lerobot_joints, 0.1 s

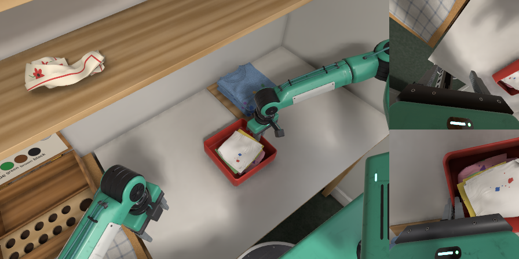R joints 100 44 -113 113 90 -72 66, 523 -193 54, 0 0 -100, -4 100 0, 5. L joints 91 69 -75 129 111 -102 -84, 397 292 216, -15 -9 -98, 54 -84 0, 81. Torso joints 548. Base. Camera 134 279 938, 52 -26 -81, -53 -84 -7
{"right_j1.pos": 99.8, "right_j2.pos": 43.8, "right_j3.pos": -113.0, "right_j4.pos": 113.3, "right_j5.pos": 89.9, "right_j6.pos": -72.2, "right_j7.pos": 65.7, "right_grip.pos": 4, "left_j1.pos": 90.8, "left_j2.pos": 69.0, "left_j3.pos": -74.6, "left_j4.pos": 128.7, "left_j5.pos": 110.7, "left_j6.pos": -101.6, "left_j7.pos": -84.1, "left_grip.pos": 74, "t1.pos": 548.3, "forward.pos": 0.0, "left.pos": 0.0, "turn_left.pos": 0.0}

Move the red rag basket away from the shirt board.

{"right_j1.pos": 101.4, "right_j2.pos": 44.5, "right_j3.pos": -111.5, "right_j4.pos": 113.8, "right_j5.pos": 92.0, "right_j6.pos": -73.9, "right_j7.pos": 65.1, "right_grip.pos": 0, "left_j1.pos": 90.8, "left_j2.pos": 68.9, "left_j3.pos": -74.6, "left_j4.pos": 128.6, "left_j5.pos": 110.7, "left_j6.pos": -101.6, "left_j7.pos": -84.1, "left_grip.pos": 74, "t1.pos": 548.4, "forward.pos": 0.0, "left.pos": 0.0, "turn_left.pos": 0.0}
